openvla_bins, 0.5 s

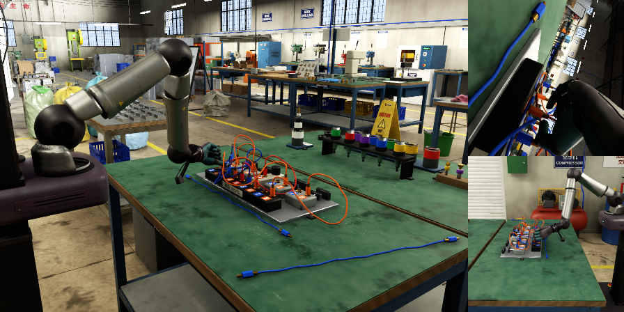R -33 26 1468, 91 26 33, -26 -26 93, 11, tips 17 29 107, 17 65 108, 6 43 74, -10 40 66, -22 40 58. Base. Camera 510, 0 -96 -27

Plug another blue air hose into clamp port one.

106 119 119 129 128 129 26 128 128 128 128 128 128 128 128 128 128 128 128 128 127 129 128 128 128
